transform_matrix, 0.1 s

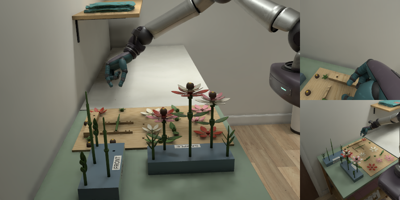R 703 -156 168, 0 59 -80, 100 0 0, 10, tips 15 29 124, 16 64 125, 7 44 74, -10 40 66, -22 39 59. Base. Camera 572 1075 532, 0 -94 -33, -100 1 -4
matrix: 0.000 1.000 -0.002 0.703 0.805 0.001 0.594 -0.156 0.594 -0.001 -0.805 0.168; gripper: 0.010; thumb: 0.015 0.029 0.124; index: 0.016 0.064 0.125; middle: 0.007 0.044 0.074; ring: -0.010 0.040 0.066; little: -0.022 0.039 0.059
base: 0.000 0.000 0.000

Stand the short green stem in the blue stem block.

matrix: 0.003 1.000 0.002 0.703 0.800 -0.003 0.600 -0.159 0.600 0.000 -0.800 0.095; index: 0.016 0.065 0.126; middle: 0.007 0.043 0.074; ring: -0.010 0.040 0.065; little: -0.021 0.039 0.060
